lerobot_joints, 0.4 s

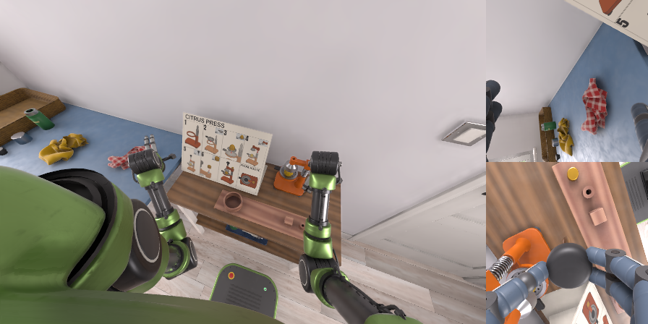R joints -14 15 118 -22 -99 -154, 544 -148 285, 0 0 -100, -93 38 0, 34, tips 0 -25 144, 12 26 146, -12 27 146. L joints 42 2 131 0 -103 0, 461 566 340, 70 63 -34, -26 -23 -94, 126, tips 0 75 145, 12 -74 147, -12 -74 147. Torso joints 789. Base. Camera 105 24 911, 59 19 -79, 31 -95 0
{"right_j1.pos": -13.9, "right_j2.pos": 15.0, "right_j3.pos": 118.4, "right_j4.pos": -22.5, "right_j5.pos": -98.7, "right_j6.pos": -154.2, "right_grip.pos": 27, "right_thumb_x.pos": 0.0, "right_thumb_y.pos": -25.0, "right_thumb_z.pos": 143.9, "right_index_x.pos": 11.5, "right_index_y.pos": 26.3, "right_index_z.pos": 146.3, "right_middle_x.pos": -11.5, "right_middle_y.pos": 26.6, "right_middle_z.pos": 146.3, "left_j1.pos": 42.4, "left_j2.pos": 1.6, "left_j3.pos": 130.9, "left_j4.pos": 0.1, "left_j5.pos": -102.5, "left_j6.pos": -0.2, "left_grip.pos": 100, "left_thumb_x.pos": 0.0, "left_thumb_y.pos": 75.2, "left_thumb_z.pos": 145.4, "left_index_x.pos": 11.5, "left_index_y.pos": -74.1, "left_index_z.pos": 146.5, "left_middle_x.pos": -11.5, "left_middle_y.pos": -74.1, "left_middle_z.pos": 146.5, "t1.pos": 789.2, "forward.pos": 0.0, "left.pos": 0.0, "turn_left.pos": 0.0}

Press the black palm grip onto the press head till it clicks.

{"right_j1.pos": -16.2, "right_j2.pos": 32.1, "right_j3.pos": 104.3, "right_j4.pos": -23.6, "right_j5.pos": -102.3, "right_j6.pos": -153.6, "right_grip.pos": 16, "right_thumb_x.pos": 0.0, "right_thumb_y.pos": 4.9, "right_thumb_z.pos": 130.2, "right_index_x.pos": 11.5, "right_index_y.pos": 0.8, "right_index_z.pos": 137.3, "right_middle_x.pos": -11.5, "right_middle_y.pos": 1.1, "right_middle_z.pos": 137.4, "left_j1.pos": 42.4, "left_j2.pos": 1.6, "left_j3.pos": 131.0, "left_j4.pos": 0.1, "left_j5.pos": -102.5, "left_j6.pos": -0.2, "left_grip.pos": 100, "left_thumb_x.pos": 0.0, "left_thumb_y.pos": 75.2, "left_thumb_z.pos": 145.4, "left_index_x.pos": 11.5, "left_index_y.pos": -74.1, "left_index_z.pos": 146.5, "left_middle_x.pos": -11.5, "left_middle_y.pos": -74.1, "left_middle_z.pos": 146.5, "t1.pos": 789.2, "forward.pos": 0.2, "left.pos": 0.0, "turn_left.pos": 0.0}
